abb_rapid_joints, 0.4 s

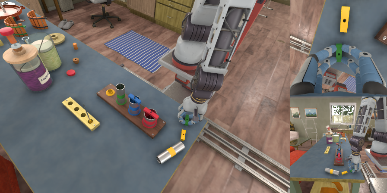R joints -33 28 138 0 14 95, 592 200 20, 0 0 -100, 48 -88 0, 11, tips 18 -12 146, 18 15 146, -18 14 146, -18 -13 146. Torso joints 391. Camera 1034 262 623, -52 -37 -77, -64 77 6
MoveAbsJ [-33.3,28.0,138.2,0.3,13.9,94.5], vmax, fine, tool0;
g_MoveTo 10.8;
Set_thumb [18.3,-11.6,146.3];
Set_index [18.4,15.2,146.3];
Set_middle [-18.4,13.8,146.1];
Set_ring [-18.4,-13.2,145.8];
Set_torso [391.2];

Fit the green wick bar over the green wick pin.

MoveAbsJ [-21.7,15.9,137.6,0.4,26.4,68.6], vmax, fine, tool0;
g_MoveTo 0.0;
Set_thumb [18.3,-2.7,142.3];
Set_index [18.4,1.2,141.0];
Set_middle [-18.4,1.0,141.1];
Set_ring [-18.4,-1.7,140.9];
